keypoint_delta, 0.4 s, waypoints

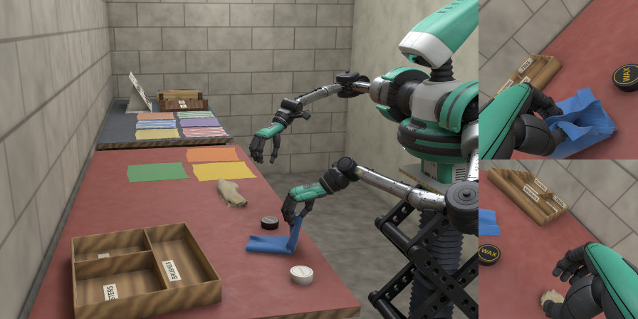R 96 464 1602, -10 98 -17, -81 -18 -56, 36, tips 15 21 124, 21 72 125, 4 72 125, -13 73 121, -28 75 109. L 161 554 1278, -23 97 1, 97 24 -9, 0, tips 15 -42 123, 21 -56 125, 4 -57 125, -13 -53 122, -28 -55 109. Base. Camera 641, 0 28 96, 100 0 0

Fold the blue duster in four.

R500500500504501502496499497t500500500i500500500m500500500r500499500l500500500 L452502505543502496542509496t501492497i500505498m500502499r500501500l501501500 B500500500
